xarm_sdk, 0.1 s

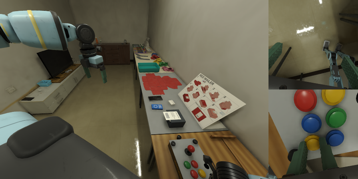R 289 -206 72, -7 -5 -100, 52 -85 1, 23. L 419 424 410, 0 0 -100, 0 -100 0, 110. Base. Camera 125 40 651, 72 37 -59, 45 -89 0
right.set_servo_cartesian([288.7, -206.0, 71.7, 179.6, 5.0, 31.2])
right.set_gripper_position(178)
left.set_servo_cartesian([419.1, 424.0, 409.6, -179.9, -0.3, 0.1])
left.set_gripper_position(850)
base.move(0.0, 0.0, 0.0)

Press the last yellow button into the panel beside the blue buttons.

right.set_servo_cartesian([290.8, -206.0, 72.5, 179.5, 5.0, 30.8])
right.set_gripper_position(289)
left.set_servo_cartesian([420.0, 424.5, 408.6, -179.9, -0.2, 0.1])
base.move(-0.1, -0.2, 0.0)
